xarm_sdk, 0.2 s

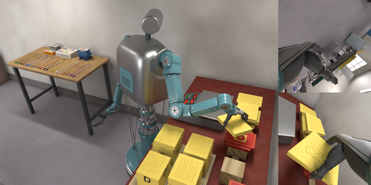R 181 -649 1010, 2 -1 -100, 97 -25 2, 96, tips 16 -18 119, 21 112 121, 4 111 122. L -379 236 739, -92 2 39, 39 1 92, 96, tips 15 12 123, 21 -106 124, 4 -106 125. Base. Camera -810 -1246 1933, 43 72 -54, 83 -55 -7
right.set_servo_cartesian([181.1, -649.2, 1010.1, 178.7, 0.2, 75.3])
right.set_gripper_position(850)
right.move_thumb(16.1, -17.7, 119.3)
right.move_index(21.0, 111.7, 120.6)
right.move_middle(4.1, 111.4, 122.1)
left.set_servo_cartesian([-379.4, 236.3, 739.5, 67.0, -1.2, -90.7])
left.set_gripper_position(850)
left.move_thumb(15.2, 12.0, 123.1)
left.move_index(21.2, -105.7, 124.2)
left.move_middle(4.1, -106.2, 125.3)
base.move(0.0, 0.0, 0.0)

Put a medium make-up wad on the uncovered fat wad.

right.set_servo_cartesian([130.7, -661.6, 1008.2, 178.6, 0.2, 65.8])
right.move_thumb(14.1, -12.7, 120.2)
right.move_index(21.0, 103.8, 123.6)
right.move_middle(4.1, 106.5, 124.1)
left.set_servo_cartesian([-379.3, 236.4, 739.5, 67.0, -1.2, -90.7])
base.move(0.1, 0.1, 0.0)
